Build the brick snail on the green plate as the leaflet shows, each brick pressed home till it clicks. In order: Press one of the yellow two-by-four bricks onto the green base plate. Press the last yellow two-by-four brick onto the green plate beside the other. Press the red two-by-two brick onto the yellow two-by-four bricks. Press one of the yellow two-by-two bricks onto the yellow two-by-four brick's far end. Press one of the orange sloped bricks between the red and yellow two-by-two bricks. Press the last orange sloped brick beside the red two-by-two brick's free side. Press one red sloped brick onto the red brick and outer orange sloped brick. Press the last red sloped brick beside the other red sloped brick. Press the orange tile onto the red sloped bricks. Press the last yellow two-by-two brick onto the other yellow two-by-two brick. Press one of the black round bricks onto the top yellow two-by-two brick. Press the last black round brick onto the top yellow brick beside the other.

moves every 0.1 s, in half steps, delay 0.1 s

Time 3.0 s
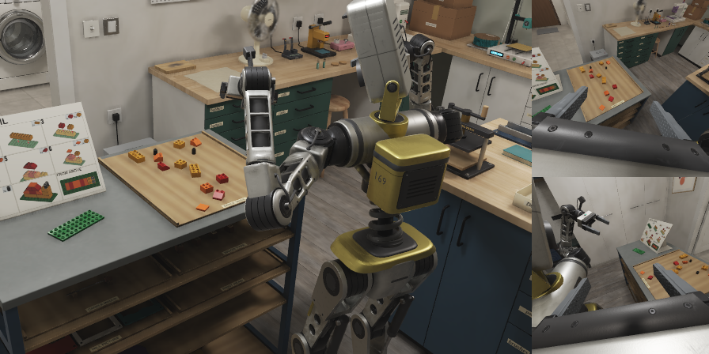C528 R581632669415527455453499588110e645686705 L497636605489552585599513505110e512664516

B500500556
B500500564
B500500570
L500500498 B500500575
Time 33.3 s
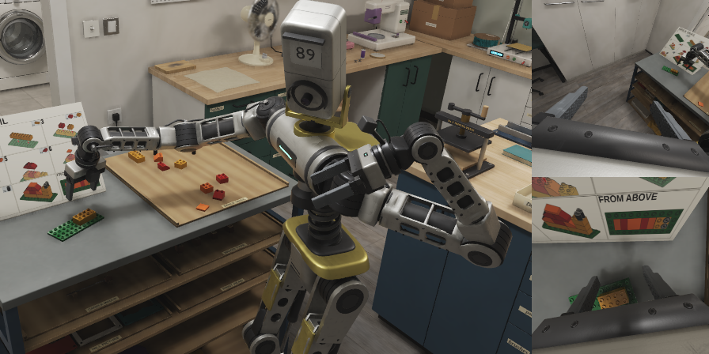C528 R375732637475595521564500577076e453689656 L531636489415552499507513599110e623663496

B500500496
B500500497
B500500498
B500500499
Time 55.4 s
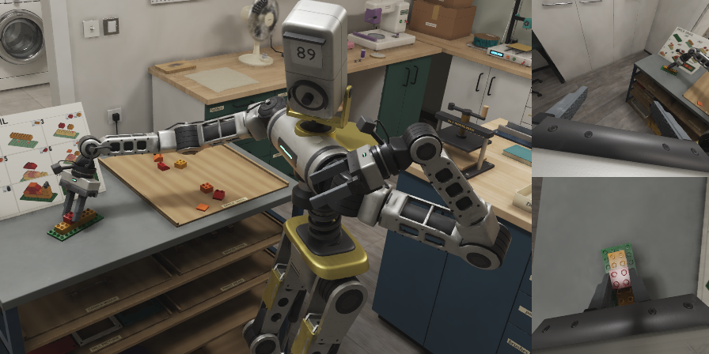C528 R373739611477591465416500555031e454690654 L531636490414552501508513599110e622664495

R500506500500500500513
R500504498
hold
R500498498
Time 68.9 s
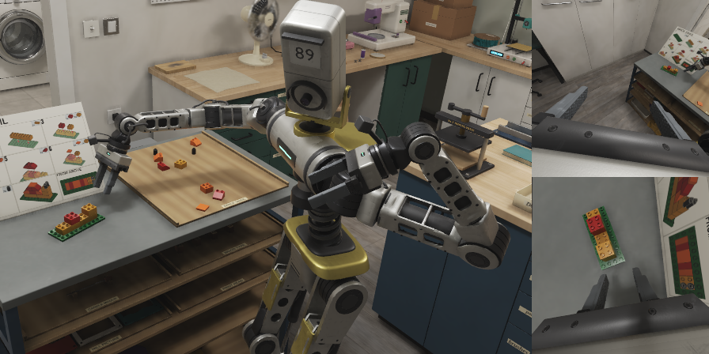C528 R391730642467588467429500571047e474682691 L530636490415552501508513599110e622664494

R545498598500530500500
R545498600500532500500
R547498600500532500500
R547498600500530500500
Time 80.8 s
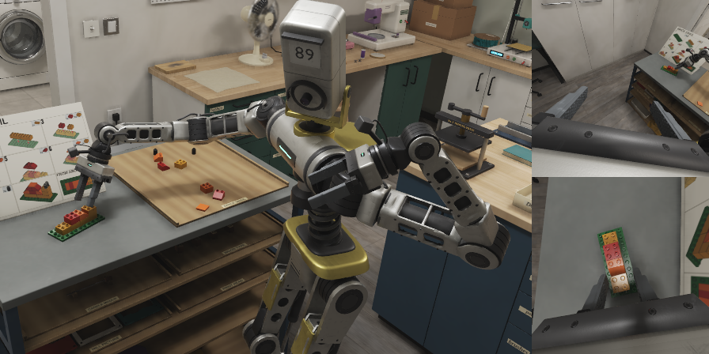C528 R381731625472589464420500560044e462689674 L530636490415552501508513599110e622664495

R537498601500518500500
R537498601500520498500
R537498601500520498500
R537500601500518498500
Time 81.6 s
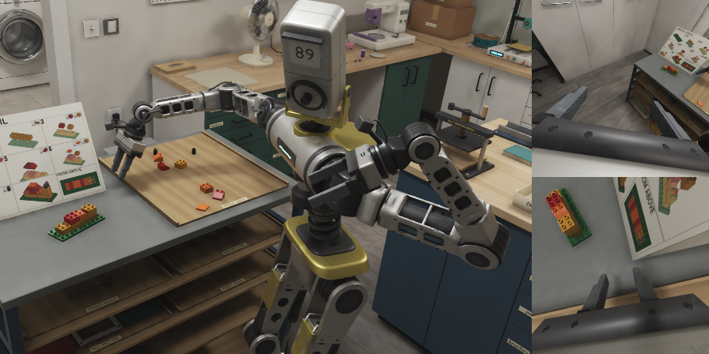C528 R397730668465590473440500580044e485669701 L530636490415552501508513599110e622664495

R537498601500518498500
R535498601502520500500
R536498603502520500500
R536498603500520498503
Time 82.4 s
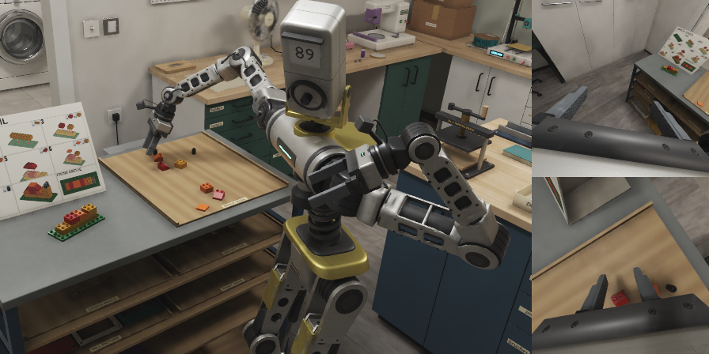C528 R413729712460590485465500594047e494642704 L530636490415552501508513599110e622664495

R523518562500514500500
R514522533500508500500
R505516514
hold
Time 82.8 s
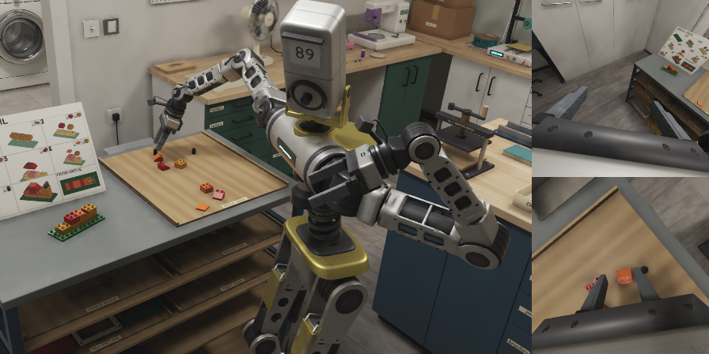C528 R418732726459590489474500597047e496644705 L530636490415552501508513599110e622664495

hold
hold
R500510498
R500522498502502500500
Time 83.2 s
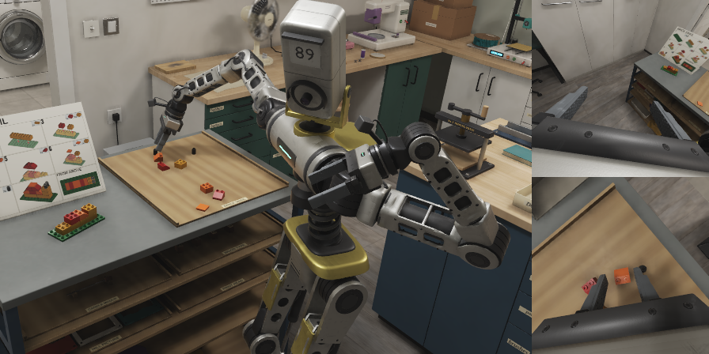C528 R418733726459591489475500597047e495645705 L530636490415552500508513599110e622664495

R502538500
R502546500500502500500
R500540498
R500526500
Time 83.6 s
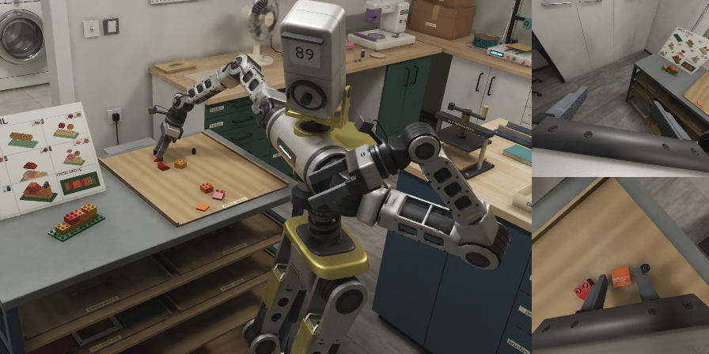C528 R418741726459591490476500597047e494649705 L530636490415552500508513599110e622664495

R500512500
hold
hold
R500500500500500500460
R500500500500500500460
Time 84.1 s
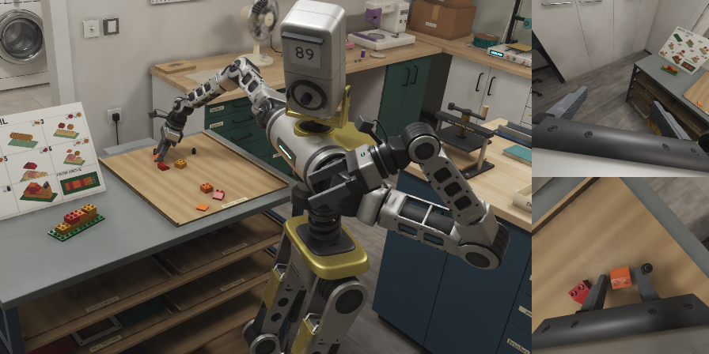C528 R418744726459591490476500597047e493652705 L530636490415552500508513599110e622664495

R500500500500500500465
hold
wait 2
R500482500
R498464496
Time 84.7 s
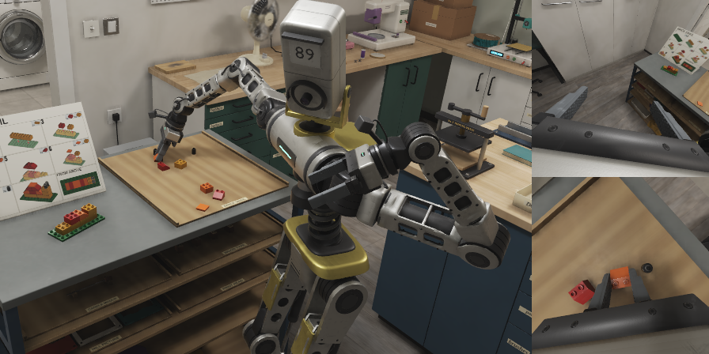C528 R418744726459591490476500597031e493652705 L530636490415552500508513599110e622664495

R490450475500494500500
R480448446500488498500
R468462421500484498500
R461480403500482500500
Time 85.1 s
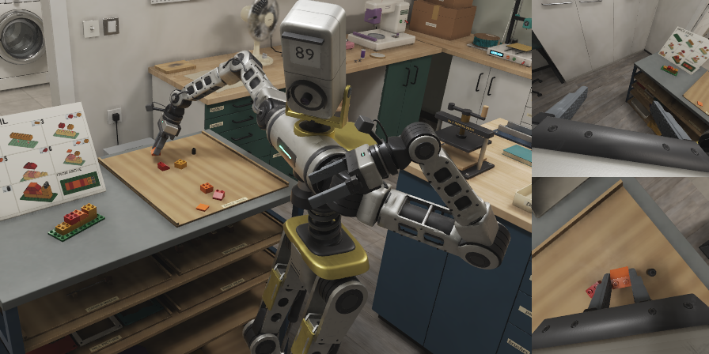C528 R416734721460591489472500596031e495645705 L530636490415552500508513599110e622664495

R458494395498482500500
R458498395498482500500
R458500395500482500500
R458498393500482500500
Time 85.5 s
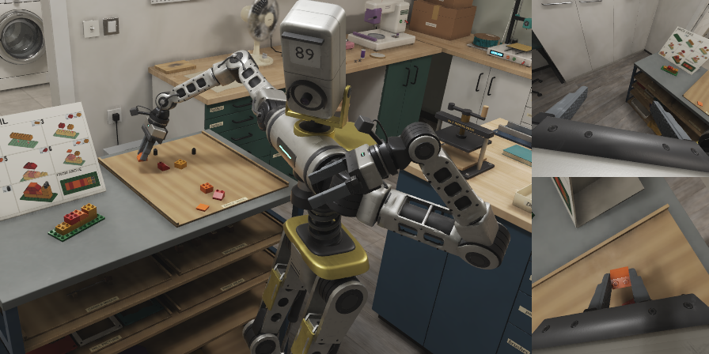C528 R407732699462591483459500591031e491647704 L530636490415552500508513599110e622664495

R458498395498482502500
R458498397500482502500
R457496399500482502500
R456496396500484500500
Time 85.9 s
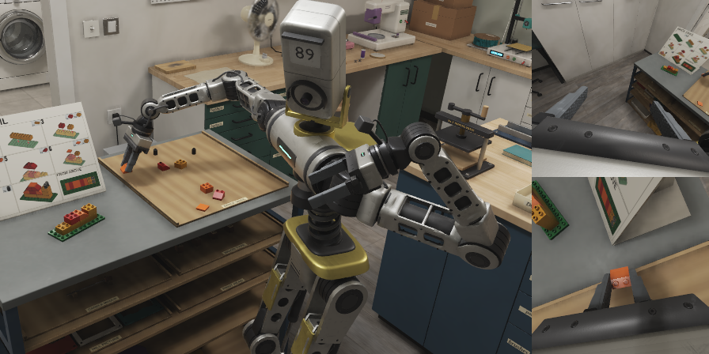C528 R399732676465591478447500585031e487665702 L530636490415552500508513599110e622664495

R456498394500484500500
R458498395502482502500
R460498395502480502500
R460498395500482500500
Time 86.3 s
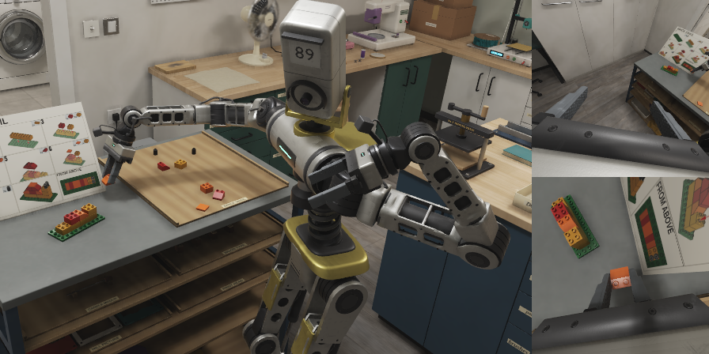C528 R389731654467591474437500578031e476684691 L530636490415552500508513599110e622664495

R458498395500482500500
R460498395500482500500
R460498395500482500500
R460498397500482500500
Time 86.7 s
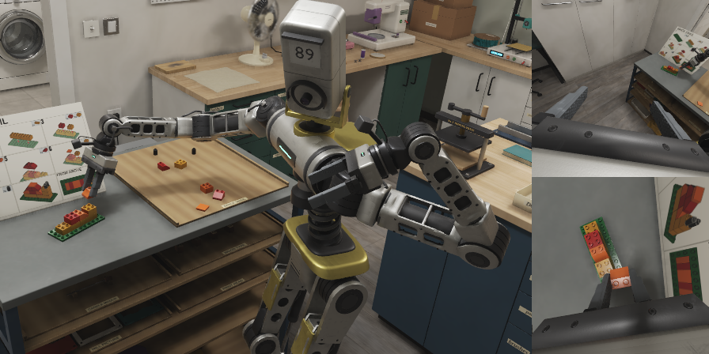C528 R380730631472591470427500568031e462689674 L530636490415552500508513599110e622664495

R459500399500484502500
R463506407500486502500
R475514432500488500500
R485518461
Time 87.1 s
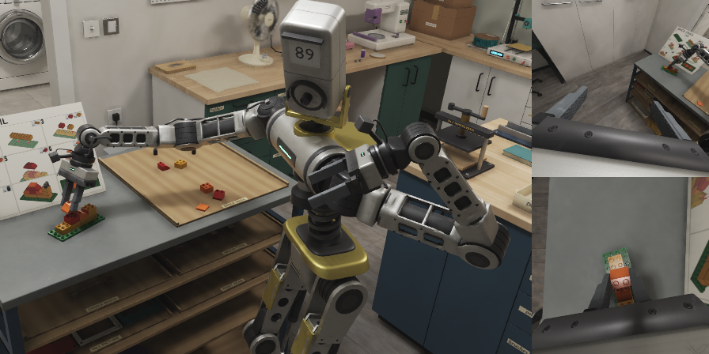C528 R372731609476591466419500558031e452687654 L530636490415552500508513599110e622664495

R493514485
hold
hold
hold
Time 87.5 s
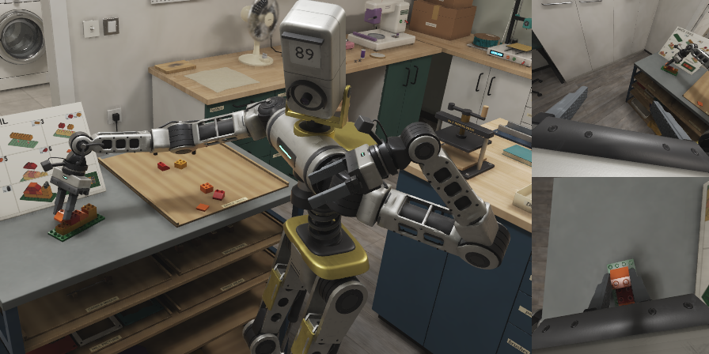C528 R370733604477591466417500556031e450686647 L530636490415552500508513599110e622664495

R500504500498498500500
R498510500498498502500
R500516500
R502516500
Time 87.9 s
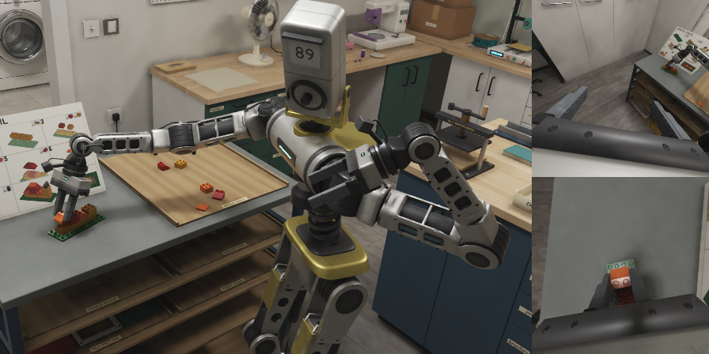C528 R369735604476590465417500556031e450686647 L530636490415552500508513599110e622664495

R502514500
R500512500
hold
R500502500
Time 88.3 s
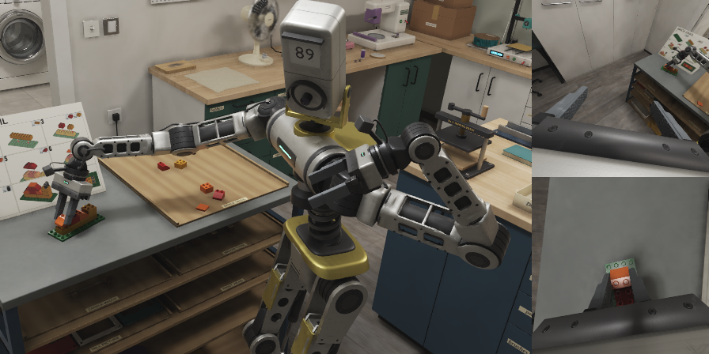C528 R370738604476590465417500556031e451688647 L530636490415552500508513599110e622664495

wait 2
R500504500
R500510502502502498500
R502518502
R504524502502500496500
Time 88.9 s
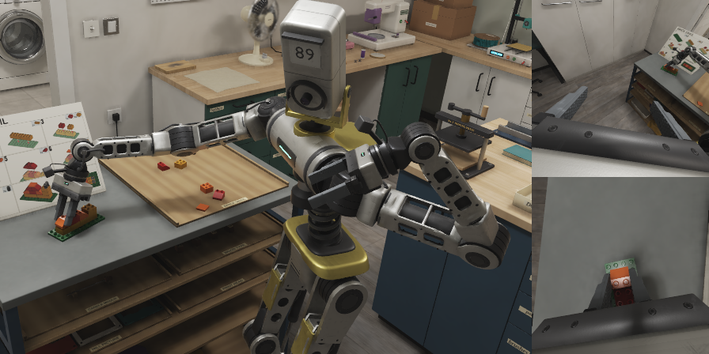C528 R370739604476591465417500556031e451688647 L530636490415552500508513599110e622664495

R504532504
R506532504
hold
R506534504504500494500
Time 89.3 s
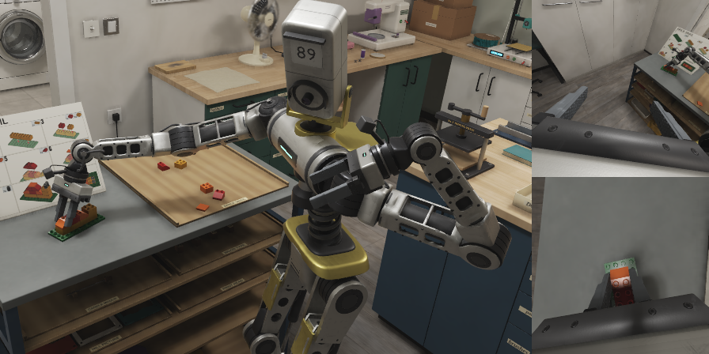C528 R370739604476591465417500556031e451688646 L531636489414552501508513599110e622664495

hold
hold
R502518502502500498500
R500506500500500500513
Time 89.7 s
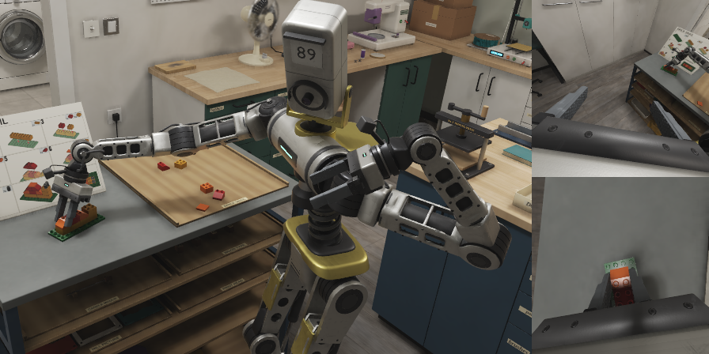C528 R370739604476591465417500556031e451688646 L531636490414552500508513599110e622664495

R500502500
hold
hold
R500496500
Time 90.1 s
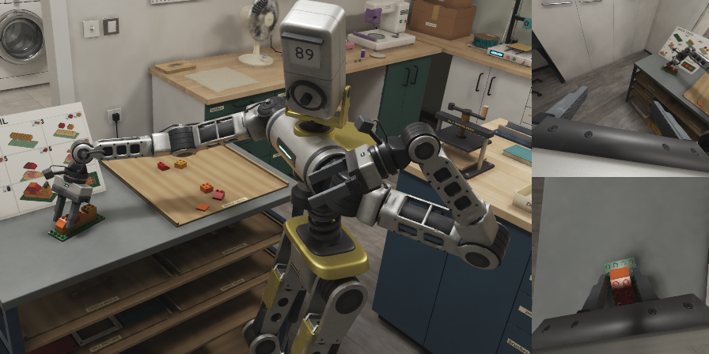C528 R370740604476591465417500556044e451688647 L530636490415552500508513599110e622664494

R500486502
R506470504
R529460516500498500500
R556458530500494500500
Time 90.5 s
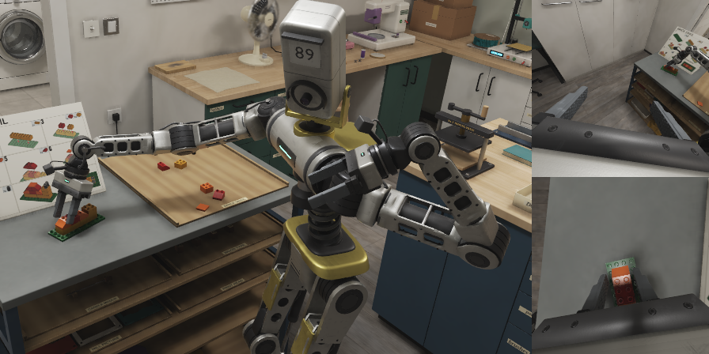C528 R371735604476591465417500556044e451688648 L530636490415552501508513599110e622663494

R577472544500492500500
R588488551500492498503
R594498551500492498500e561512595
R594500551498492498500
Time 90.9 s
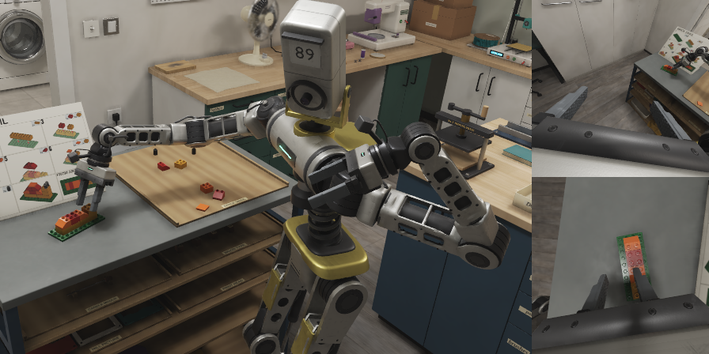C528 R387730614478591464414499552047e459690668 L530636490415552501508513599110e622664495

R594500551498492498500
R594500553500494498500
R594500553500494500500
R592500553498492500500
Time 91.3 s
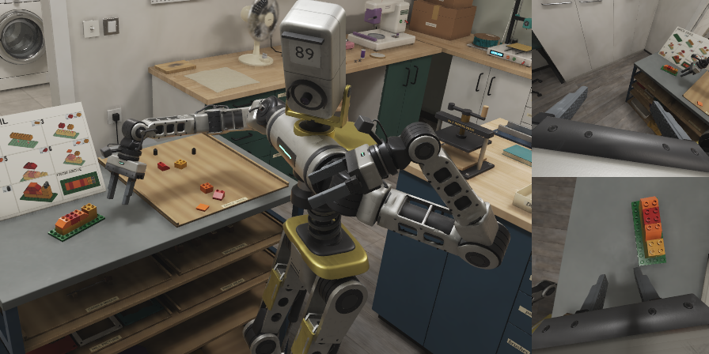C528 R408730625480591463412499547047e473687687 L530636490415552501508513599110e622663495

R590498551498492498503
R587498547500492498500
R585498542500492498500e534330527
R585498544500492498500e530334502
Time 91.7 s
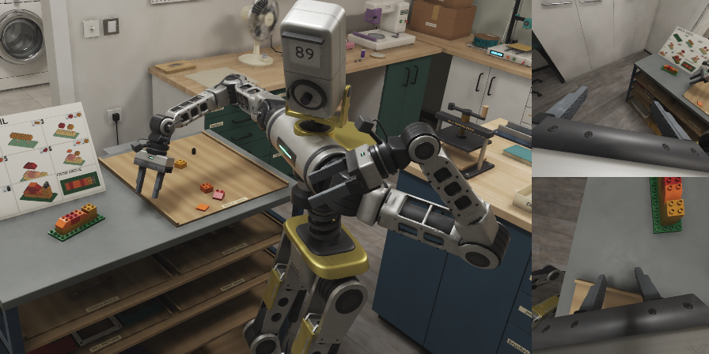C528 R427730635482591462409500542050e487665703 L530636490415552500508513599110e622663495

R586498551500494500500e541360491
R588498553500494500500
R590498553500492500500
R590500553500492500503
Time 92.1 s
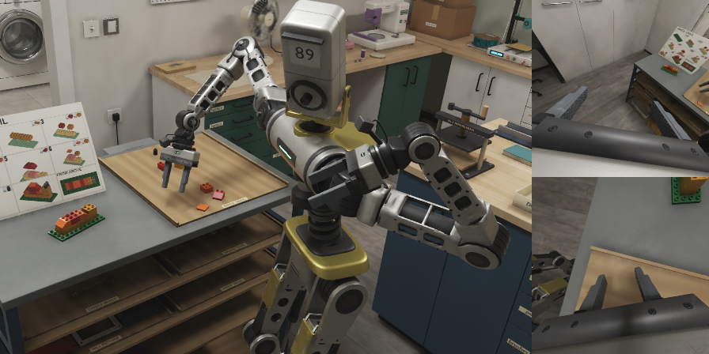C528 R446729646484591461407500538050e495634702 L530636490415552500508513599110e622664494

R592500553500492500500
R592500551500492498503
R592502551500492498500
R589508549500492498500
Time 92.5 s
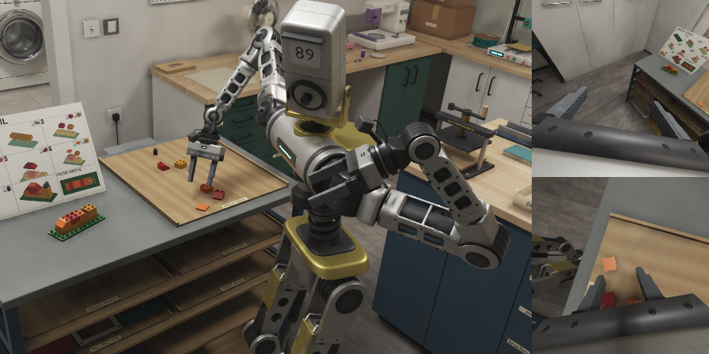C528 R466729657486591460405500533054e512624701 L530636490415552501508513599110e622664494

R569514537500492498500
R542522523
R519520511
hold
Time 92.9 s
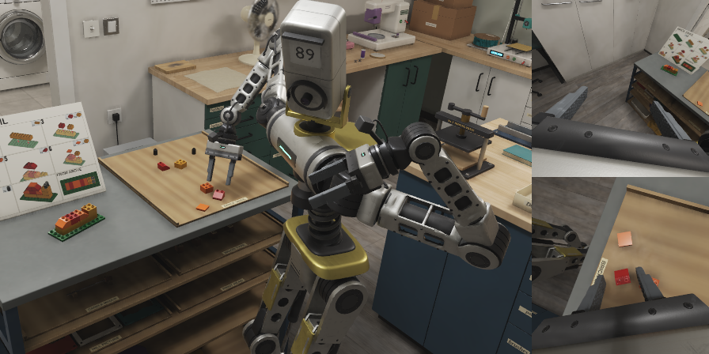C528 R478732664488591459404500529054e524624701 L530636490415552501508513599110e622664494

hold
R500502502
R500510502
R500522500
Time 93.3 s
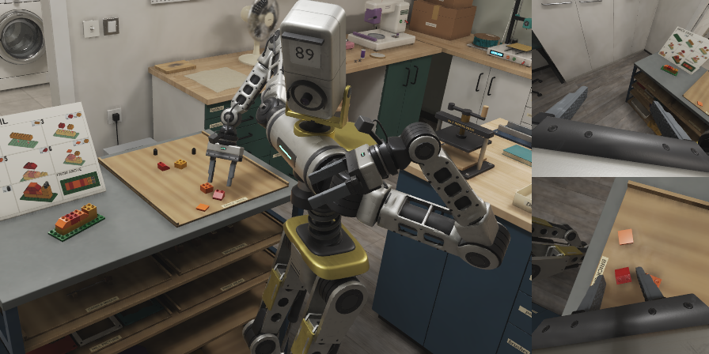C528 R478733664488591460404500529054e524624701 L530636490415552501508513599110e622664494

R500538500
R500548502
R500540502
R500526500
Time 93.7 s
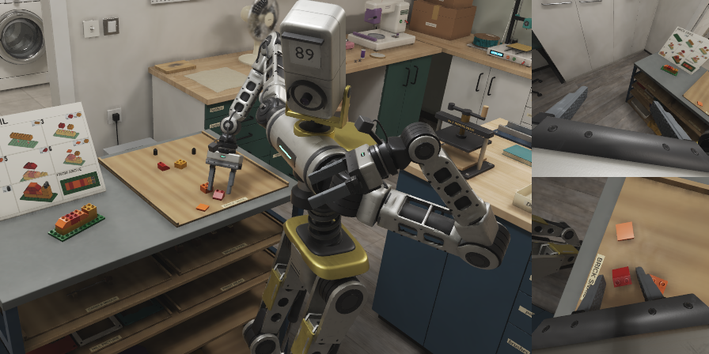C528 R478741664488591459404500529054e518629704 L530636490415552501508513599110e622664494

R500512500
hold
hold
R500500500500500500460
R500500500500500500460
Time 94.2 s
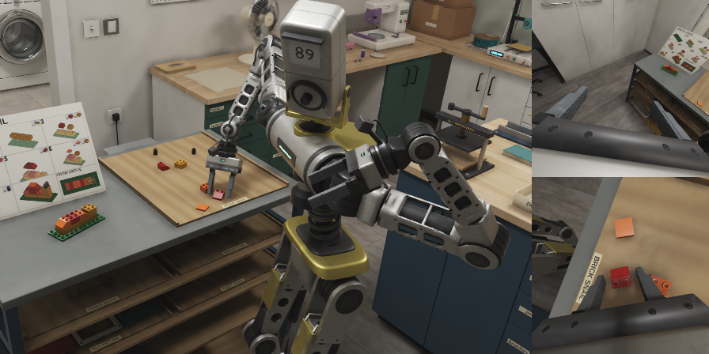C528 R478744664488591460404500529054e516631705 L530636490415552500508513599110e622664494

R500500500500500500461
hold
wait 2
R500484500
R498468498
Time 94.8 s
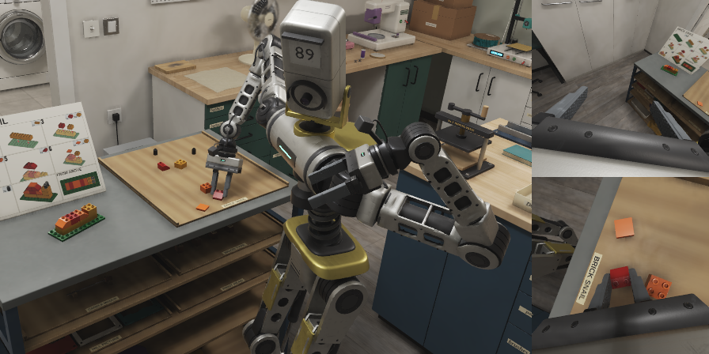C528 R478744664488591460404500529031e516631705 L530636490415552500508513599110e622664495

R481452489500502500500
R462446477500504500500
R436458465500506500500
R417476456500506502500
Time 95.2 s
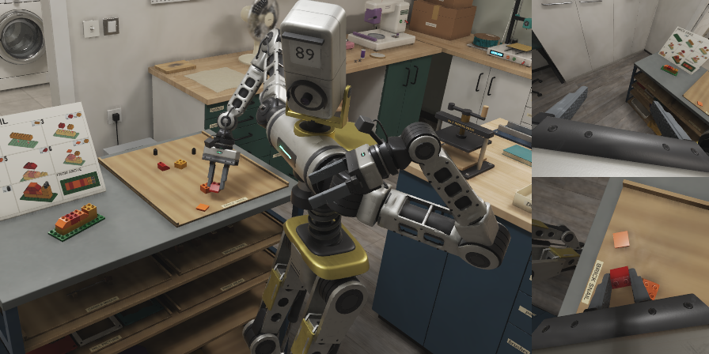C528 R474734662488591460405500530031e518625702 L530636490415552500508513599110e622664495

R407488451500508502500
R406494449498508500500
R406494449498508500500
R408494449500508502500e440552504
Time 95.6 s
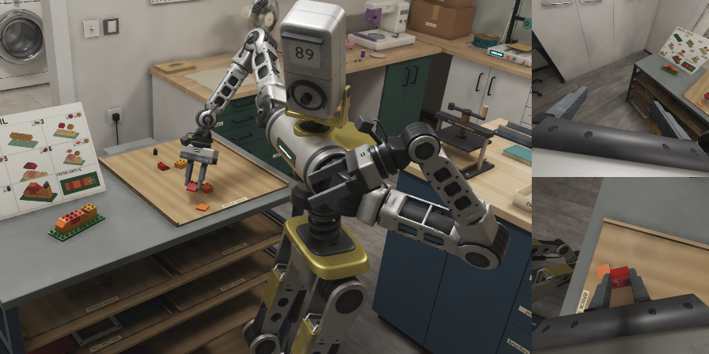C528 R456731652486591461406501535031e503628701 L530636490415552500508513599110e622664495

R408494449500508502500
R408492449500508502500
R411494451500508502500
R415494456500508502500
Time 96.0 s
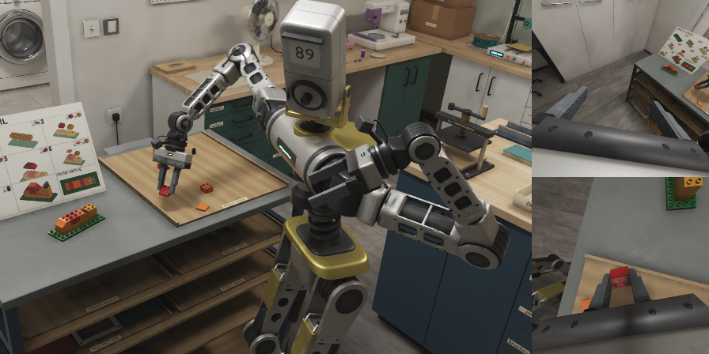C528 R436730641484591462408501540031e491642703 L530636490415552500508513599110e622664495

R413494457500508502500e467676480
R409494455500508500500e452658450
R408492447500506500500e435622427
R408494445500506500500e430582419
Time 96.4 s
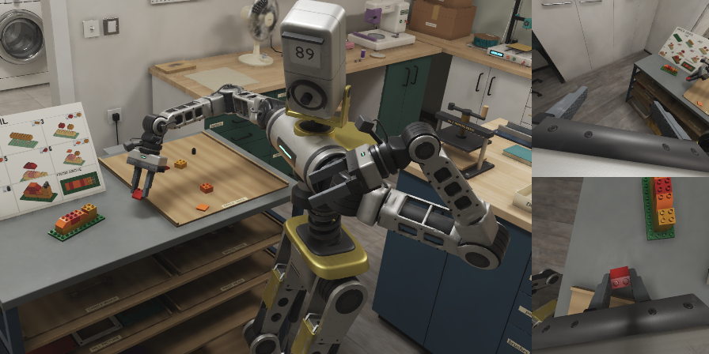C528 R417729632481591462411500545031e483677698 L530636490415552501508513599110e622664494

R410494445500506502500e428552414
R410494447500506502500
R408494449502508502500
R408494449502508502500
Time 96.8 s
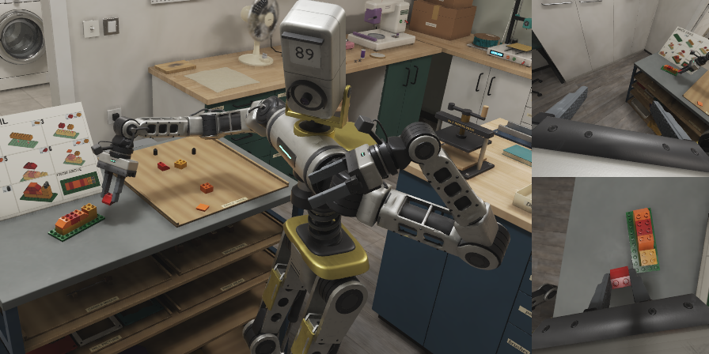C528 R397728621480591463413501550031e468690680 L530636490415552500508513599110e622664494

R410496449500506502500
R413500453500506502500
R432508465
R459516479
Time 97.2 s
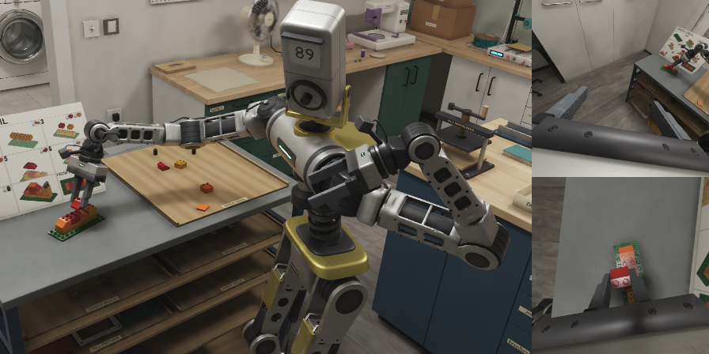C528 R378727610478591465416501555031e454688660 L530636490415552500508513599110e622664494

R481514493500502502500
R492506499500502502500
hold
hold
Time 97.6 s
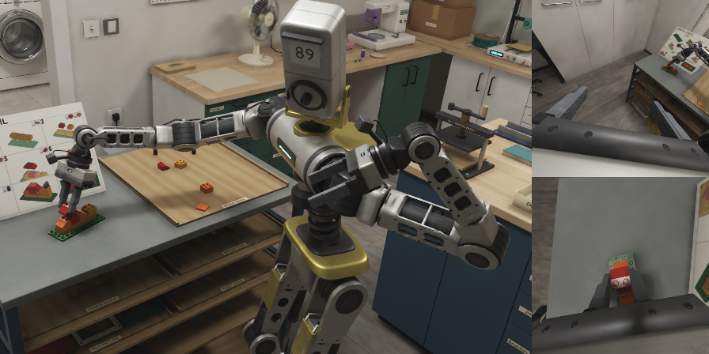C528 R372729607477591465417500556031e452687653 L530636490415552500508513599110e622664494

R500508502
R500514502
R500516500
R500514500
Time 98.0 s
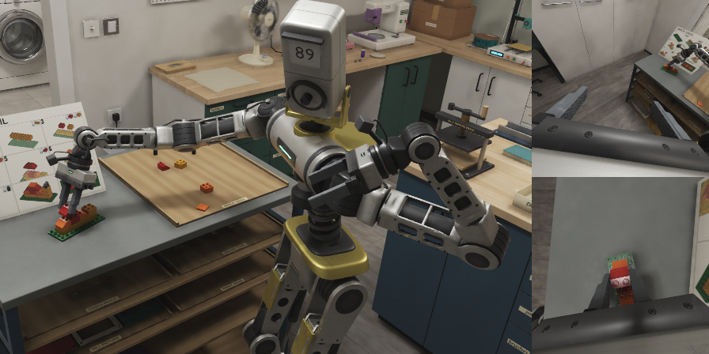C528 R372731608477591465417500556031e452687653 L530636490415552500508513599110e622664494

hold
hold
hold
R498500500
R498502498498502502500
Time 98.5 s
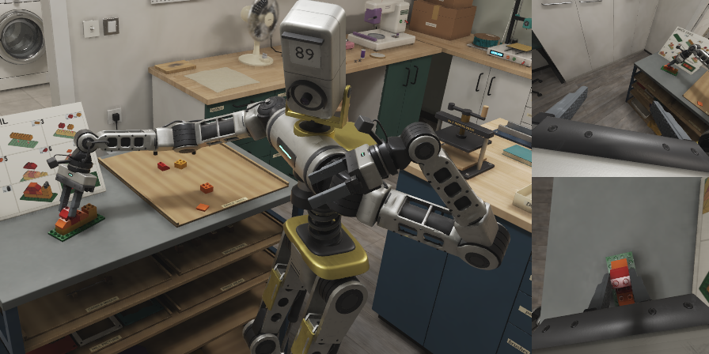C528 R372733608477591465417500556031e452688653 L530636490415552500508513599110e622664494

hold
R500500500500500500500
hold
R500500500
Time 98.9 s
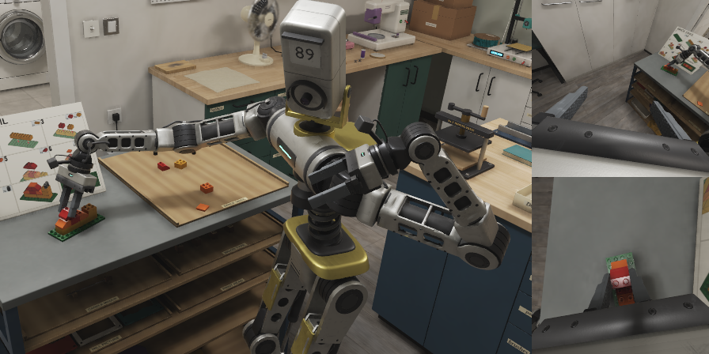C528 R372733607476590465417500556031e452688653 L530636490415552500508513599110e622664494

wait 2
R500498500
R502496500
R502498502
R500502502
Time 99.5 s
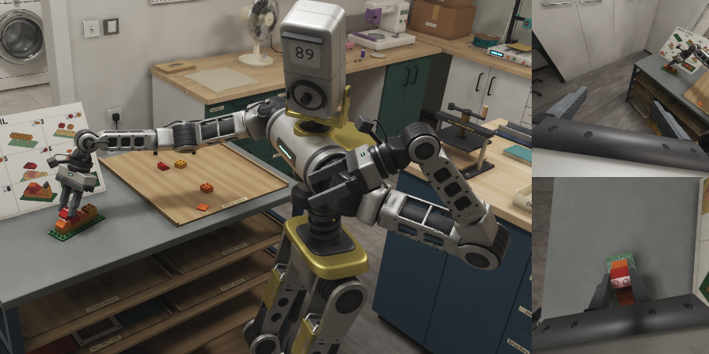C528 R372733607476590465417500556031e452688653 L530636490415552500508513599110e622664494

R500504500
hold
hold
hold
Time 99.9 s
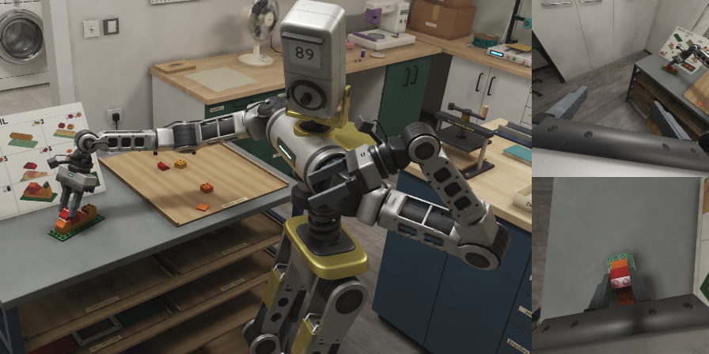C528 R372733607476590465417500556031e452688653 L530636490415552500508513599110e622664494

R500504500
R500510500502500498500
R500518502
R502526502502500496500
R504532504
